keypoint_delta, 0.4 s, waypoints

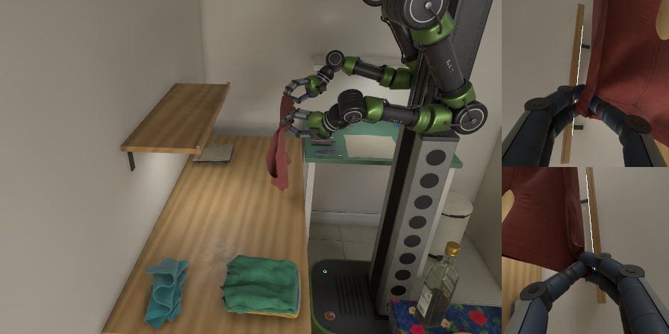R 143 488 1387, -90 15 -41, -17 -99 1, 0, tips 0 -6 145, 12 3 146, -12 5 146. L 117 488 1118, -80 15 58, 18 98 -1, 0, tips 0 8 146, 12 -5 147, -12 -4 148. Base. Camera 891, 0 51 86, 100 1 0

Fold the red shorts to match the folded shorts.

R500543500499500500499500500t500523486i500481490m500482490 L500543500500500500500500500t500473484i500521489m500523488 B500500500
